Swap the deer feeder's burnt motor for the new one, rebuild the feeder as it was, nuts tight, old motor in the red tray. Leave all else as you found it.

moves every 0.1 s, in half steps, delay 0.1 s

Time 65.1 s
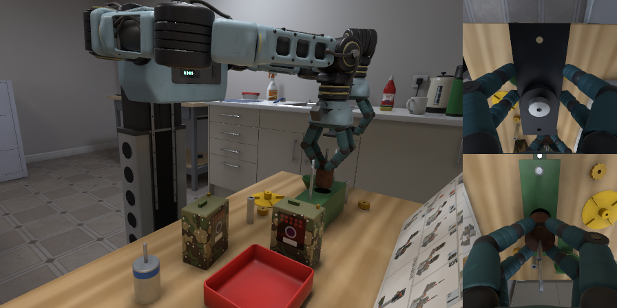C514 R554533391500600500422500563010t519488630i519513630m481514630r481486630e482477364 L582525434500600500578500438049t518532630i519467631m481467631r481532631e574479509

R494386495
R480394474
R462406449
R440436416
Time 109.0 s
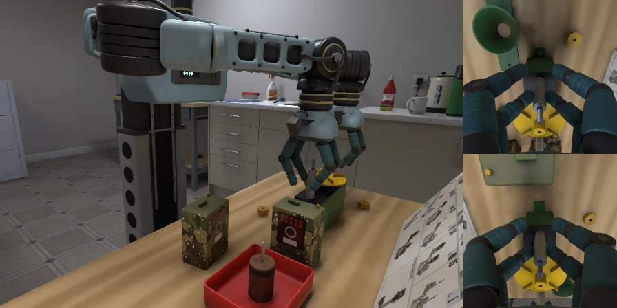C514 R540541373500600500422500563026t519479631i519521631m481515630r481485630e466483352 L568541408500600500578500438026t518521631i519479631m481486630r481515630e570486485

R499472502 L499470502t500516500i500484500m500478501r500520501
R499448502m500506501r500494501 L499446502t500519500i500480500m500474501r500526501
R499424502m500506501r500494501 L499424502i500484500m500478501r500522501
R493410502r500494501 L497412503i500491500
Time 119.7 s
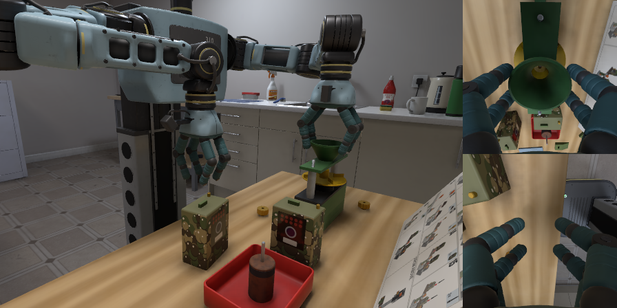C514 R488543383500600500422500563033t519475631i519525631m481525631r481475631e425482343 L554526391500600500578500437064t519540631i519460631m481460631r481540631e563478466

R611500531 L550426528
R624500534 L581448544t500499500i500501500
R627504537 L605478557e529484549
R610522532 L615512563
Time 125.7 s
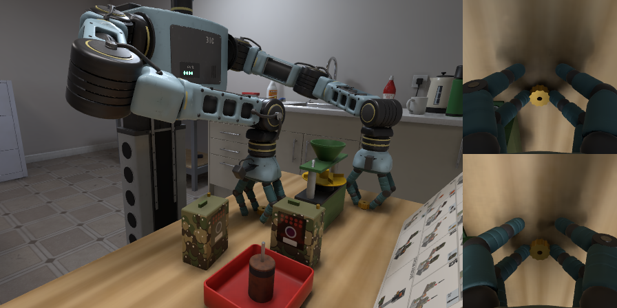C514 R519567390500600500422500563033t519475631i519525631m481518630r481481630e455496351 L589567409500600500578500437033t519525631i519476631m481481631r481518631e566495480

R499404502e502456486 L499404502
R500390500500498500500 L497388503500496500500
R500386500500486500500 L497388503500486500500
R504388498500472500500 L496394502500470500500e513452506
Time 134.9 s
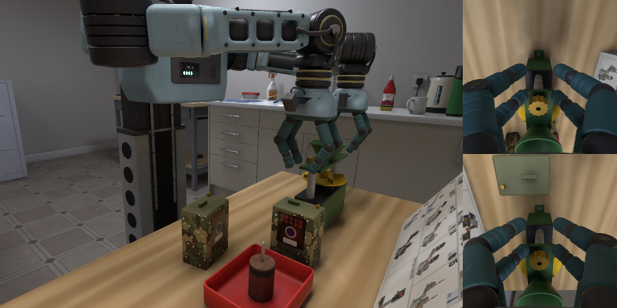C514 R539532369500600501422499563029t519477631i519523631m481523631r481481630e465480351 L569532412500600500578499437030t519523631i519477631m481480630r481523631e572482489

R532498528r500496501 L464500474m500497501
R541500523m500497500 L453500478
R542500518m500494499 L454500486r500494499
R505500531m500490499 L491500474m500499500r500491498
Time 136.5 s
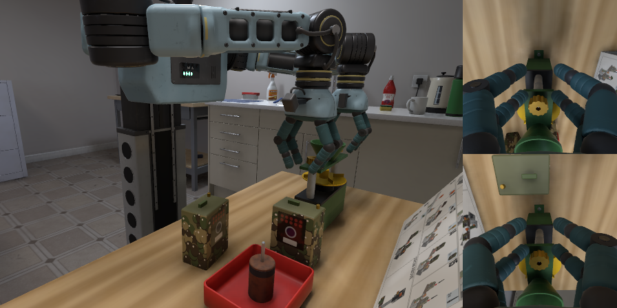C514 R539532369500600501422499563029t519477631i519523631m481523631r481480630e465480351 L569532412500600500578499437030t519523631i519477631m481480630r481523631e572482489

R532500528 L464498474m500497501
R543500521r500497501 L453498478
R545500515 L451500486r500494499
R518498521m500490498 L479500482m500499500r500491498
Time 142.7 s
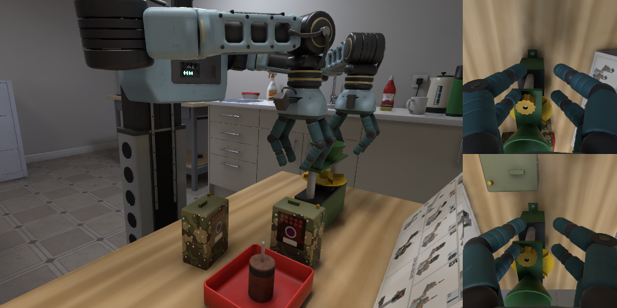C514 R535532372501600500422500563029t519477631i519523631m481523631r481473632e462480350 L573532409500600500578500437030t519523631i519477631m481474632r481523631e571482487

R541498496r500503499 L457500510m500503499
R531498519r500498500 L465500485m500499500
R532498528 L463500476m500497501
R541498520 L453498481m500497501
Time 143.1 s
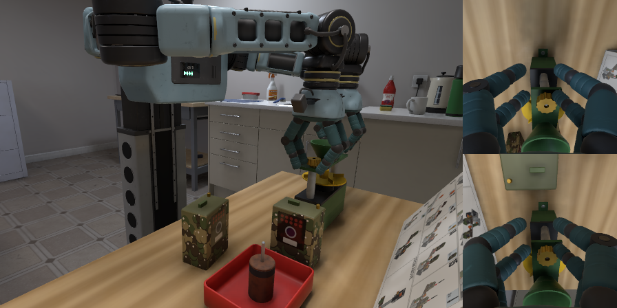C514 R541532371500600500422499562029t519477631i519523631m481527632r481479630e467480352 L567532411500600500578500438030t519523631i519477631m481479630r481527632e571482486

R545498515m500493499 L452498488r500494499
R517498523m500488498 L477500480r500490498
R483498528498498499500m500486498 L512500474500498500500r500487498
R461498514498482499500m500485497 L532500488500480500500r500485498
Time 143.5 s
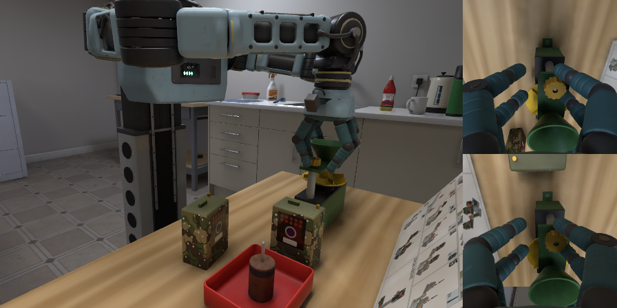C514 R546532374500600500422500562029t519477631i519523631m481529632r481478631e471480355 L562532408500600500578500438030t519523631i519477631m481477631r481530632e570483483

R460500491500458500500m500490498 L532498509500456500500r500489498e504494511
R477500480500426500500m500499500 L517498523500422500500r500499500
R497500482500400500500m500502500 L500498521500396500500r500503500
R511498488500382500500m500502500 L485500514500376500500r500503500
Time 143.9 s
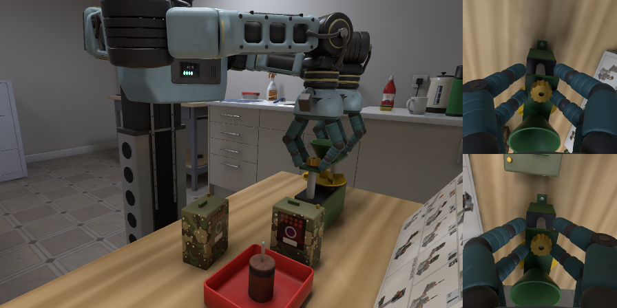C514 R541532373500600500409500542029t519477631i519523631m481520631r481478631e467480353 L566532408500600500591500459030t519523631i519477631m481477631r481521631e571482485

R517498496500378500500m500503500 L482500505500374500500
R511498499500408500500 L485500502500404500500
R507498501500444500500 L490498502500442500500
hold
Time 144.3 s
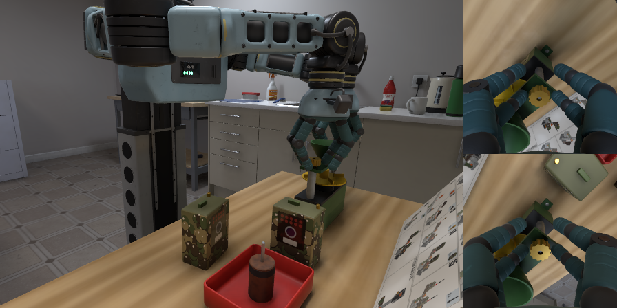C514 R544532372500600500401500486029t519477631i519523631m481523631r481478631e469480354 L564532409500600500598500518030t519523631i519477631m481477631r481523631e571484485

hold
hold
hold
Lm500508500r500492500
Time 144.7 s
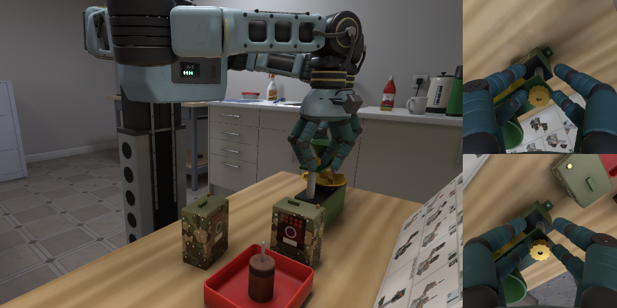C514 R544532372500600500402500480029t519477631i519523631m481523631r481478631e469480354 L564532409500600500597500525030t519523631i519477631m481477631r481523631e571484485

Lm500515497r500485497
Lm500515496r500485497
Lm500518493r500484495
Lm500518493r500483494
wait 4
Rm500490501r500511500
Rm500486497r500515497
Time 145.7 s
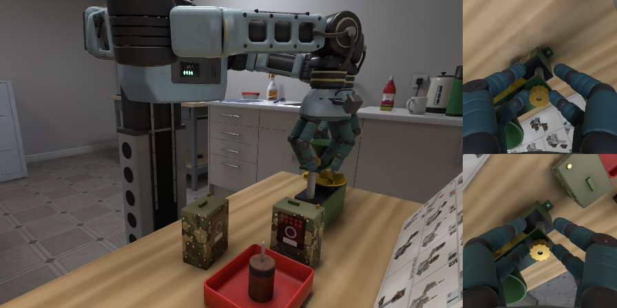C514 R544532372500600500402500480029t519477631i519523631m481523631r481478631e469480354 L564532409500600500597500524030t519523631i519477631m481481631r481517631e570484485

Rm500485497r500515497
Rm500482493r500518493
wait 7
R496500502
hold
hold
hold
R493500502500522500500e497492497 L502500501500522500500
R489500501500546500500 L504498501500544500500
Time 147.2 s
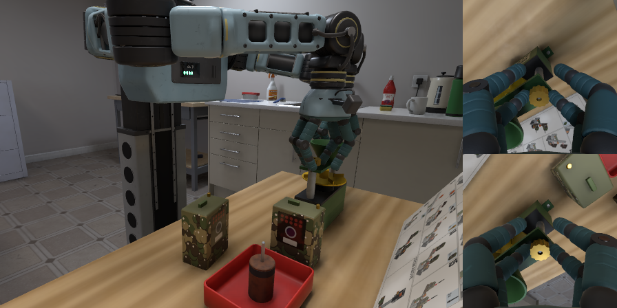C514 R544532372500600500402500480029t519477631i519523631m481518631r481482631e469479354 L564532409500600500597500524030t519523631i519477631m481481631r481517631e571484485

R485500502500572500500 L510498501500572500500e501490498
R482500503500590500500 L513498501500588500500e501488498
R482500505500602500500 L514498499500600500500e501486498
R481500507500608500500 L514498496498604499500
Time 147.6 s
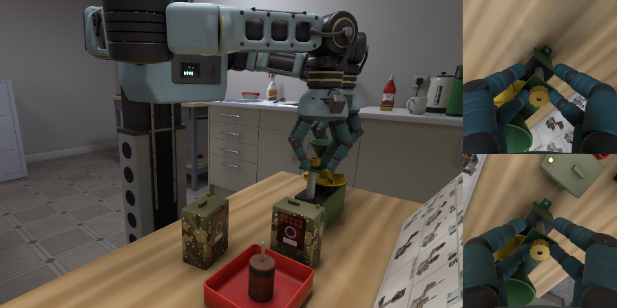C514 R542532372500600500401500516029t519477631i519523631m481518631r481482631e467479352 L566532409500600500599500488030t519523631i519477631m481481631r481517631e571483485

R481498510499610502500 L514498493498606499500
R484500512499610502500 L512498492498608499500
R485500514500610500500 L511498491500608500500
R487500515500610500500 L509498489500608500500
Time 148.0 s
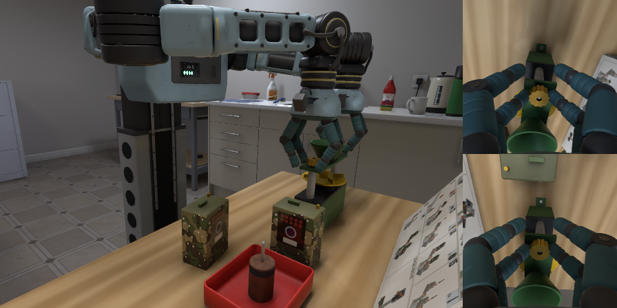C514 R540532374500600500426500567029t519477631i519523631m481518631r481481631e466480352 L568532408500600500578500437030t519523631i519477631m481481631r481517631e571482484

R488500516502604501500 L508498488500604500500
R491500516502596501500 L505498488498594499500
R498498514500576500500 L504498490498574499500
R502498513500554500500 L505498494498552499500
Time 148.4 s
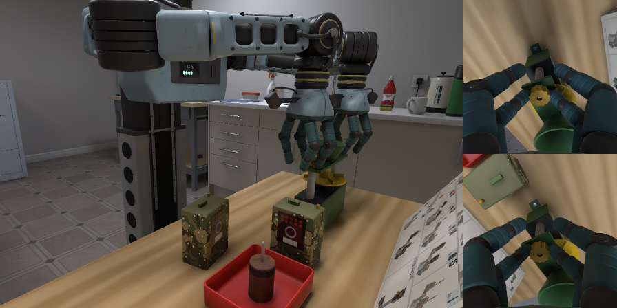C514 R537532375500600500472500596029t519477631i519523631m481518631r481482631e465482351 L569532406500600500535500406030t519523631i519477631m481481631r481518631e570481482

R505498510500538500500 L505498497500536500500
R505498507500530500500 L503500497500528500500
R502498507500526500500 L501500498500526500500
R500498506500524500500 L500500500500524500500
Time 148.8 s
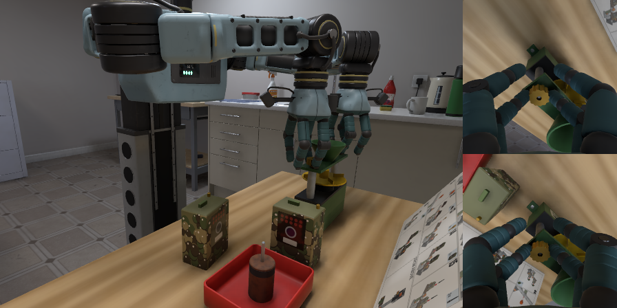C514 R537532377500600500493500600029t519477631i519523631m481518631r481482631e466482352 L569532405500600500515500401030t519523631i519477631m481481631r481517631e570481481

L500498500
R502498504501510498500
R499498502500498500500 L500500503500498500500
hold
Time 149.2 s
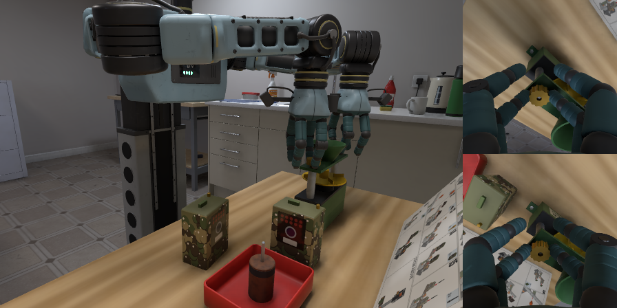C514 R538532377500600500502500600029t519477631i519523631m481518631r481482631e466483352 L570532405500600500507501400030t519523631i519477631m481481631r481517631e570481481

hold
hold
hold
L499498504498496499500m500514495r500487495
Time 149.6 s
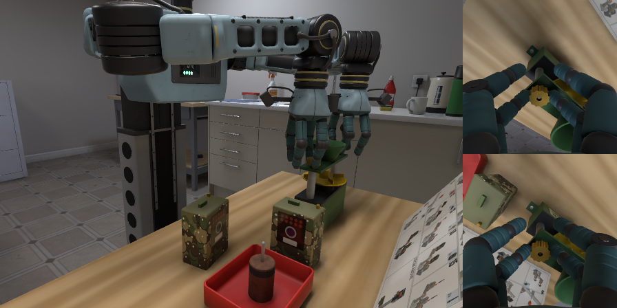C514 R537532377499600500499500600029t519477631i519523631m481518631r481482631e466482352 L570532405500600500509500400030t519523631i519477631m481482631r481517631e570481481

L498498506498484499500m500505498r500495498
L497498513498444499500t500501500i500499500m500499500r500501500
L493498518500402500500t500499500i500501500r500501500
L489498522500368500500m500499500
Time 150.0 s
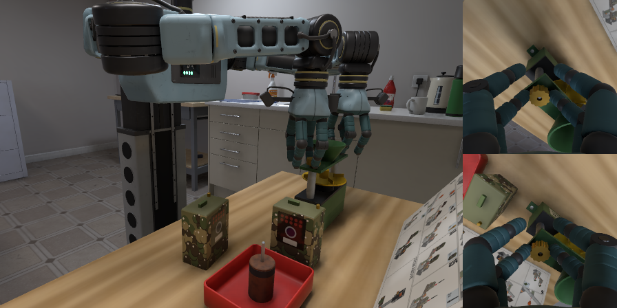C514 R538532377499600500499500600029t519477631i519523631m481518631r481482631e466482352 L569532406500600500530500405031t519524631i519476631m481480631r481520631e570482483

L484498521500352500500t500499500i500501500e502510513
L481498518500344500500e502508513
L477498514500342500500r500498499
L475498510500342500500
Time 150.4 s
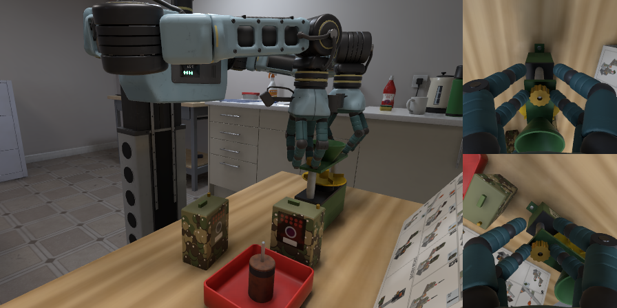C514 R538532377499600500499500600029t519477631i519523631m481518631r481482631e466482352 L567532409501600500589499455029t519523631i519477631m481479631r481520631e571483485

L473498506500350500500
L480498504499388502500m500501500r500497500
L487500502499434502500
hold
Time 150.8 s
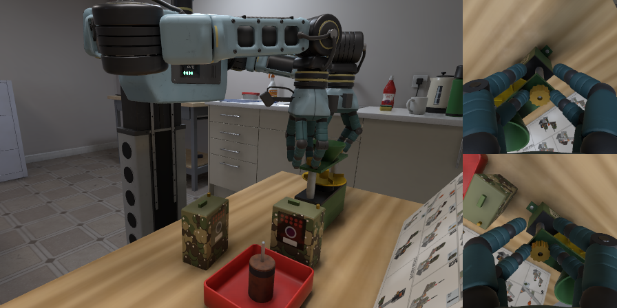C514 R538532377499600500499500600029t519477631i519523631m481518631r481482631e466483352 L564532409501600500598499520029t519523631i519477631m481480631r481520631e570485485

hold
Lr500497499
hold
Lm500508500r500500499
Lm500517495r500496500
Lm500518493r500483495
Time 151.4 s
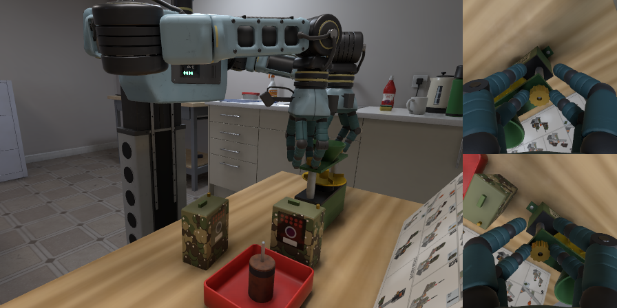C514 R538532377499600500499500600029t519477631i519523631m481518631r481482631e466483352 L564532409500600500597500524029t519523631i519477631m481481632r481520631e570485485

hold
Lm500515494r500482494
Lm500516494
L499498502r500484495
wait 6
L497498503
hold
hold
hold
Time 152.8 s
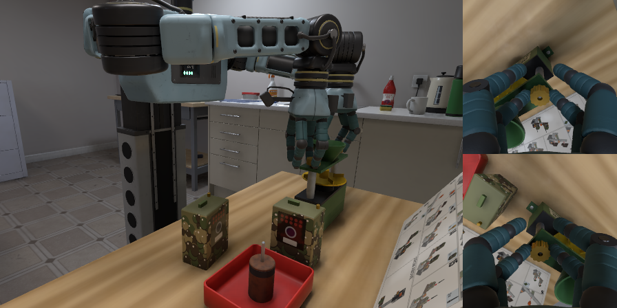C514 R538532377499600500499500600029t519477631i519523631m481518631r481482631e466483352 L564532409500600500597500523029t519523631i519477631m481482631r481518632e570485485

L503498503500520500500
L506498502500544500500
L510498504500570500500
L514498502500588500500
L514498499500600500500e501488496
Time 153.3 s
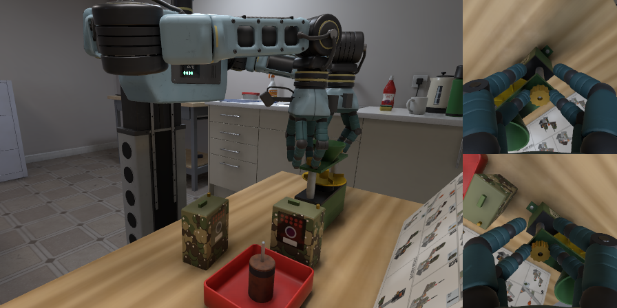C514 R538532377499600500499500600029t519477631i519523631m481518631r481482631e466483352 L565532409500600500600500501029t519523631i519477631m481482631r481518632e571485485

L515498498500606500500e501486496
L515498495500608500500e501482493
L512498489500604500500e498490490
L506498487498588499500e498492487
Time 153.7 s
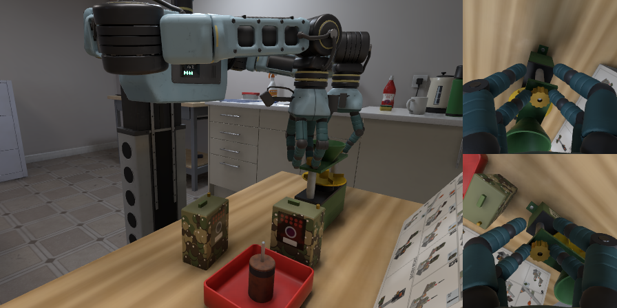C514 R538532377499600500499500600029t519477631i519523631m481517631r481481631e466482352 L568532409500600500586500449029t519523631i519477631m481483631r481518632e571483485

L502498489498566499500
L502498494498550499500
L501498496500540500500
L501500496500538500500
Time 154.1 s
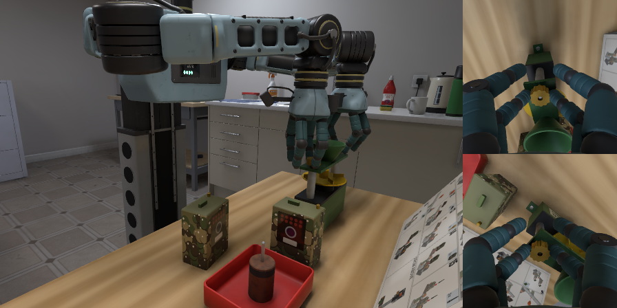C514 R538532377499600500499500600029t519477631i519523631m481518631r481482631e466482352 L569531408500600500562500421029t519523631i519477631m481482631r481519632e571482484

R499498502500500500500 L499498502500498500500
hold
L493498502
hold
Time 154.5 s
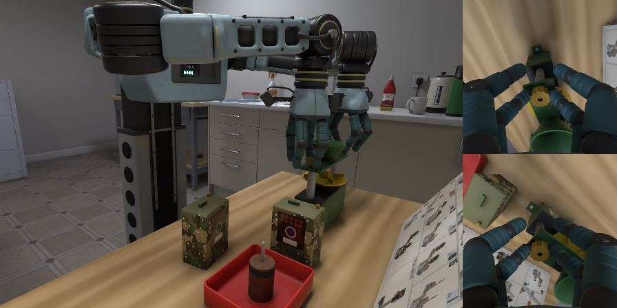C514 R538532377499600500499500600029t519477631i519523631m481517631r481482631e466482352 L569531408500600500559500419029t519523631i519477631m481482631r481518632e571482484

hold
Rm500486495r500515494 Lm500514495r500486495
R497496500m500494498r500507498 L496496499m500506498r500494498
Rt500499500i500501500m500501500r500499500 Lt500501500i500499500m500499500r500501500
R497490500t500497500i500503500m500503500r500497500 L497490500t500503500i500497500m500497500r500503500
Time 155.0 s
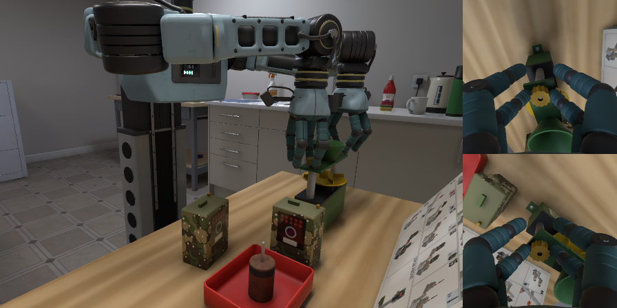C514 R538532377499600500499500600029t519477631i519523631m481518631r481481631e466482352 L569531408500600500560500420029t519523631i519477631m481481632r481519633e570482484

R497468500t500495500i500505500m500505500r500495500 L497468500t500505500i500495500m500496500r500505500
R497444500500498500500t500490500i500510500m500515499r500485499 L496444502t500511500i500489500m500485499r500517498
R494426500500484500500t500492500i500508500m500513500r500488500 L498424506500494500500t500508500i500492500m500487499r500514498
R489420498500468500500 L497418513500490500500r500509499
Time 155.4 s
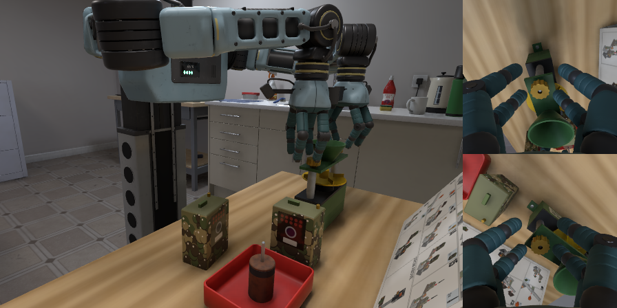C514 R537525377499600500498500600046t519469631i519530631m481530631r481470631e466480352 L569525407500600500561500421047t519532631i519469631m481470631r481531632e571480484

R476422495500454500500r500497500 L496420529500486500500m500497500
R462426488500448500500m500501500 L494426543500486500500
R448438484500446500500e459468477 L494438561500484500500r500499500e513470549
R436450479500444500500e444462473 L492452573500484500500e516464564
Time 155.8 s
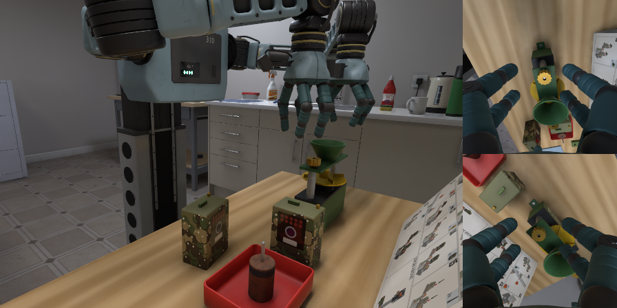C514 R533514375500600500473500596050t519467631i519533631m481533631r481467631e463475350 L568513413500600499566499425049t519533631i519467631m481467631r481534631e572475488

R426464475500444500500e431470472 L493468584502484501500e515470574
R422476474500444500500e426480472 L492480588502484501500e510480580
R422486474502446501500 L492490586502484501500
R429494478502444501500 L493494578502484501500
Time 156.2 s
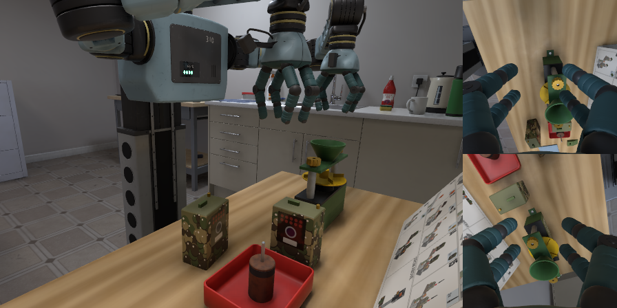C514 R522509371501600500446501584050t519467631i519533631m481533631r481467631e452471345 L567509425501600499573499431050t519533631i519467631m481467631r481533631e574472500

R442498481502444501500 L493498566502484501500
R457500486502448501500 L493500550502486501500
R473500492500462500500 L495500533502490501500
hold
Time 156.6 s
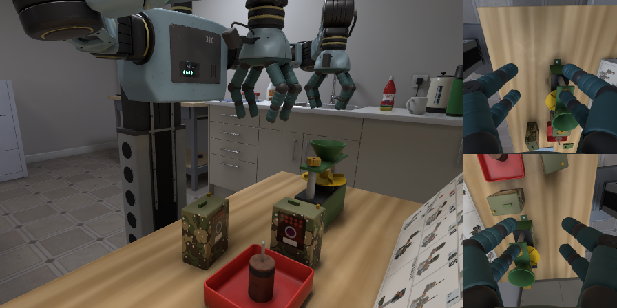C514 R514509369501600501425500566050t519467631i519533631m481533631r481467631e444472343 L566509434500600499578499437049t519533631i519467631m481467631r481533631e574472508

R493500499499490502500
hold
hold
hold
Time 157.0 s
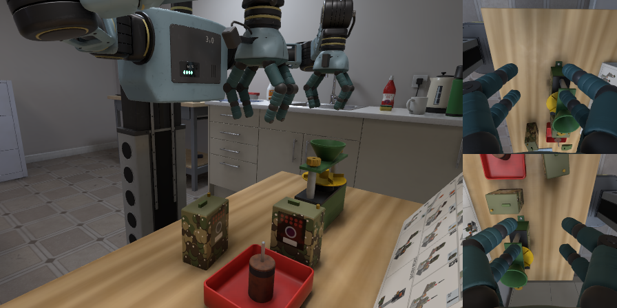C514 R514509368500600500422500562050t519467631i519533631m481533631r481467631e444472343 L566509435500600500578500438049t519533631i519467631m481467631r481533631e574472509

hold
hold
hold
hold
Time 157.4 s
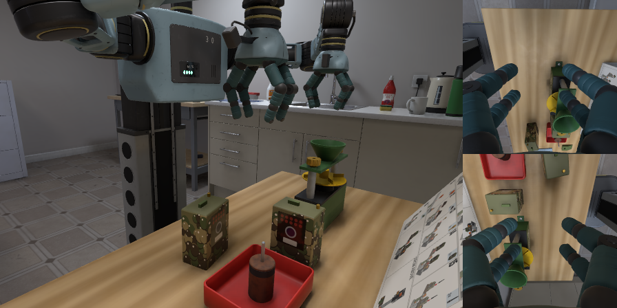C514 R514509368500600500422500562050t519467631i519533631m481533631r481467631e444472343 L566509435500600500578500438049t519533631i519467631m481467631r481533631e574472509

hold
hold
hold
hold
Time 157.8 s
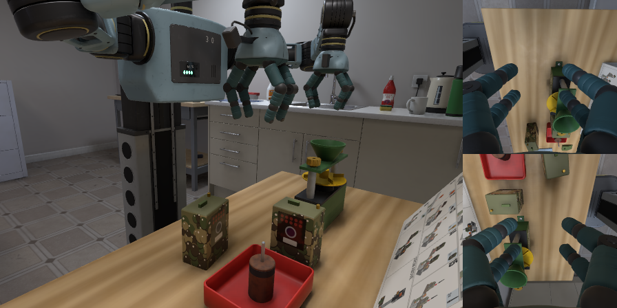C514 R514509368500600500422500563050t519467631i519533631m481533631r481467631e444472343 L566509435500600500578500438049t519533631i519467631m481467631r481533631e574472509

done
